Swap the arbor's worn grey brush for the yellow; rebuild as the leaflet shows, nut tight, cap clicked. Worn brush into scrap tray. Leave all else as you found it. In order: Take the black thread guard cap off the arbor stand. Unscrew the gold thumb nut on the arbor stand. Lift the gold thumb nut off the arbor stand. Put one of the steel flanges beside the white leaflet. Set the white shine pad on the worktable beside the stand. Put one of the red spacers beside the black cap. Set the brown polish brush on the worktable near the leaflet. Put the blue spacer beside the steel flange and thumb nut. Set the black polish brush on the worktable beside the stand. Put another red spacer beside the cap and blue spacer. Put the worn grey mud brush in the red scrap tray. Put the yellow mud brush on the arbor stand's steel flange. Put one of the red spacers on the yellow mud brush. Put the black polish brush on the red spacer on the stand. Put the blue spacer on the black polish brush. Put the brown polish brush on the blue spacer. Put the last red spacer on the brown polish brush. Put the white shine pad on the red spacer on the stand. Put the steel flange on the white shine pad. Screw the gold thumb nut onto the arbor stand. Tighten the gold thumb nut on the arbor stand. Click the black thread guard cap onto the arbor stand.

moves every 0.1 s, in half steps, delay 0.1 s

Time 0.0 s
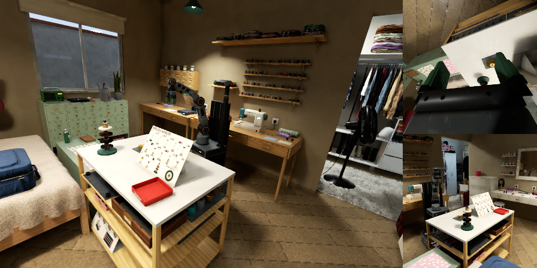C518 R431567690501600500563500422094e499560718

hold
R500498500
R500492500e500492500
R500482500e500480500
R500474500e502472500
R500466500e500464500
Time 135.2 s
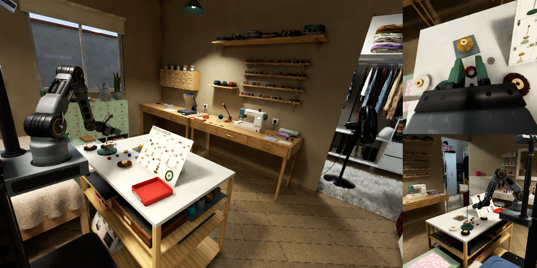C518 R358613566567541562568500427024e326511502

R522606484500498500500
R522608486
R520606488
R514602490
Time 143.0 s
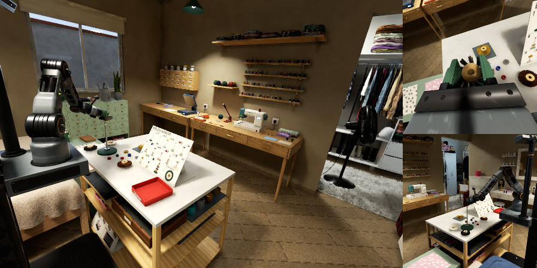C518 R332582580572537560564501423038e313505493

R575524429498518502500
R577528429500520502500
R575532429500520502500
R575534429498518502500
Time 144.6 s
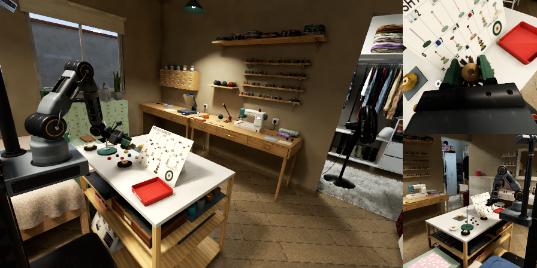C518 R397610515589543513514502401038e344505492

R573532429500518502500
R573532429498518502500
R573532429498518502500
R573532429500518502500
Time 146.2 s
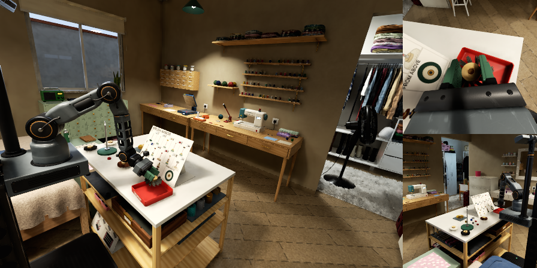C518 R448634463583549474470500404037e392526471

hold
hold
hold
R502500502
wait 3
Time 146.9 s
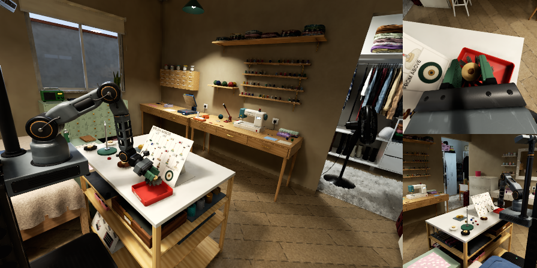C518 R449634464583549474470500404037e392526471

R500522500
R500546500
R500558500
R498556500
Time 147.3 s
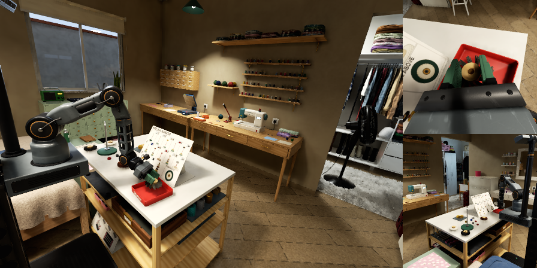C518 R449641463583549474470499404037e394531472

R498542500
R500526500
R500512500
hold
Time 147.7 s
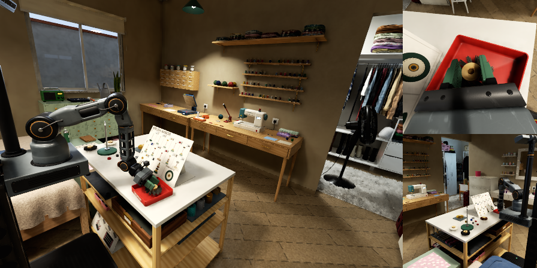C518 R448649463584548474470500404037e398540473

hold
R500502500500500500519
hold
hold
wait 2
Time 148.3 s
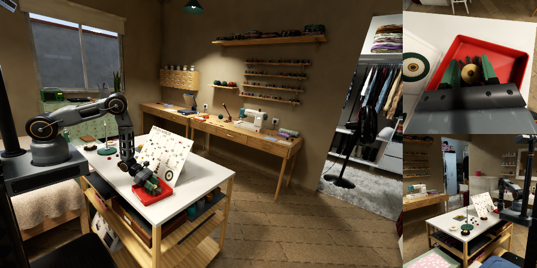C518 R448649463584548474470500404047e398541473

hold
hold
hold
R480474508
R458450519500498500504
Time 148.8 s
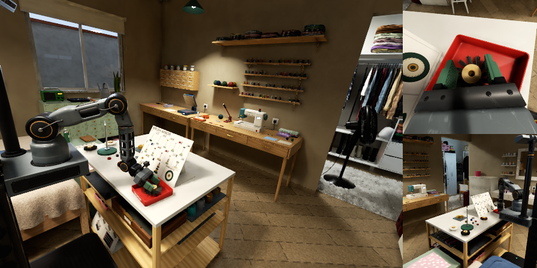C518 R448648464584548474470500404056e398541473

R443456547502492498500
R435476571502486498500
R433484583500482498500
R433488587500480498500
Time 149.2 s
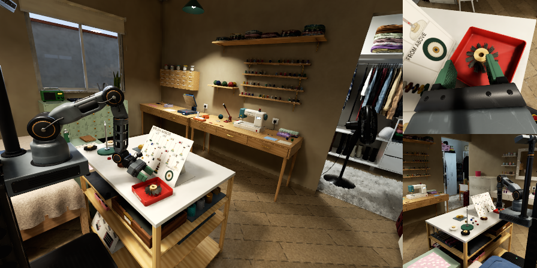C518 R435640476586548481478501402060e390532482

R431490587500480498500
R431490587500480498500
R433488587502478496500
R433490587502478496500
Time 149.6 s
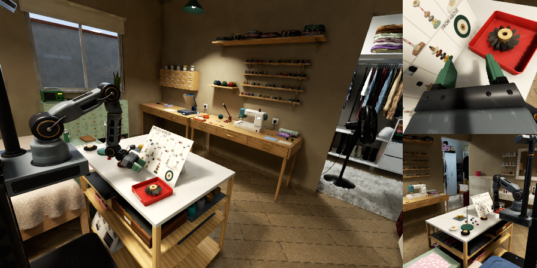C518 R420637495589546495493501400060e377530496

R431490587500480498500
R431490587500480498500
R433488587500480498500
R433488587502480498500
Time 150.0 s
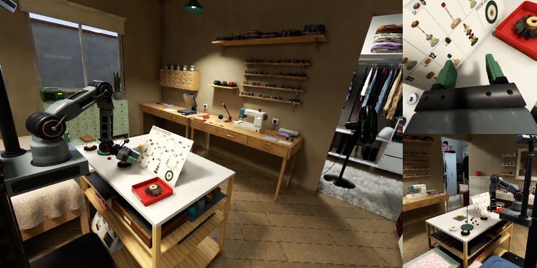C518 R405635515589544509509501400060e361528507

R431490585502480498500
R431490585500480498500
R431488585500480498500
R433488587502480498500
